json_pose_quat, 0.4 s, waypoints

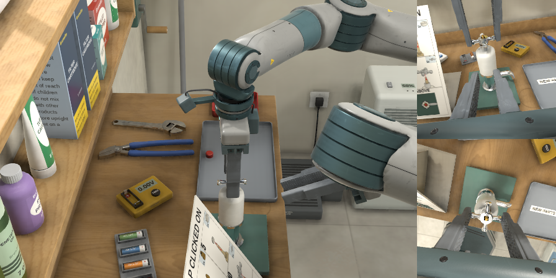R 676 61 1034, 0 0 -100, 24 -97 0, 57. L 566 45 1010, 90 14 -42, 16 -99 0, 26. Base. Camera 554 853 1775, 16 -76 -62, -98 -20 -1
{"right": {"position": [0.676, 0.061, 1.034], "rotation": [0.002, 0.993, 0.119, 0.000], "gripper": 0.057}, "left": {"position": [0.566, 0.045, 1.010], "rotation": [0.041, -0.841, -0.067, -0.536], "gripper": 0.026}, "base": [0.000, 0.000, 0.000]}

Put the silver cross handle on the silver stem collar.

{"right": {"position": [0.677, 0.061, 1.031], "gripper": 0.047}}
